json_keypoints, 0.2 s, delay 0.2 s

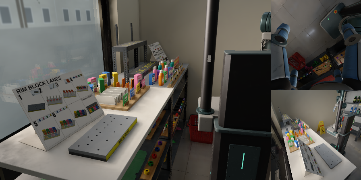R 291 -255 1225, 0 0 -100, 0 100 0, 160, tips 0 -93 158, 93 0 158, 0 93 158, -93 0 158. Base. Camera -1107 231 1395, 91 26 -31, 26 -96 -4
{"arm": {"points": [291.4, -254.6, 1344.5, 291.4, -344.8, 1224.5, 291.4, -164.4, 1224.6], "thumb": [0.0, -93.3, 157.6], "index": [93.1, 0.0, 157.6], "middle": [0.0, 93.1, 157.6], "ring": [-93.1, 0.0, 157.6]}, "base": [0.0, 0.0, 0.000]}

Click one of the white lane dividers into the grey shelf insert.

{"arm": {"points": [291.4, -254.5, 1344.6, 291.4, -344.7, 1224.6, 291.4, -164.3, 1224.6]}, "base": [19.5, 2.1, 0.227]}
